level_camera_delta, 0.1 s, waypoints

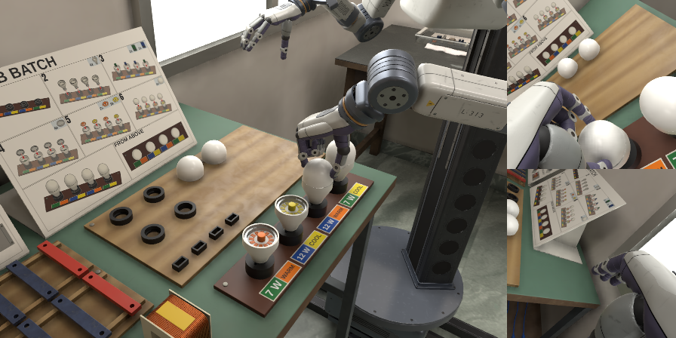R 40 370 1145, -30 94 -16, -83 -34 -43, 96, tips 15 -12 123, 21 106 124, 4 106 125, -13 107 122, -28 104 102. L 126 428 664, -1 100 0, 82 1 -58, 29, tips 15 -16 124, 15 -74 125, 7 -45 63, -11 -43 56, -22 -42 51. Base. Camera 1358, 1 55 84, 100 -1 0

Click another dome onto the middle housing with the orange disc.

R498501498500500500500t500500500 L501511499500501499484t501483497i501516497m500500500r501501500l500500500 B500500500
